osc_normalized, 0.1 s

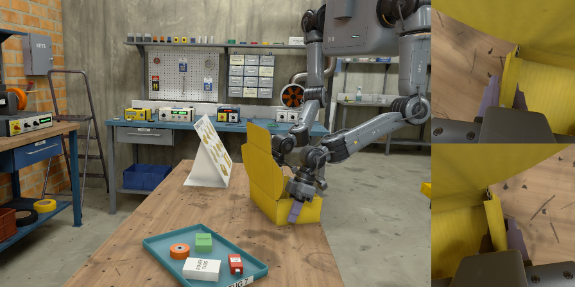R 396 -32 24, 34 -10 -94, -16 -99 4, 16. L 431 218 26, 33 0 -94, -12 -99 -4, 15. Base. Camera 1067 1103 482, -37 -91 -20, -93 38 3

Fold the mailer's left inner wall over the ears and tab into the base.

[0.000, 0.000, 0.000, 0.000, 0.000, 0.000, 0.72, 0.000, 0.000, 0.000, 0.000, 0.000, 0.000, 0.74, 0.000, 0.000, 0.000]
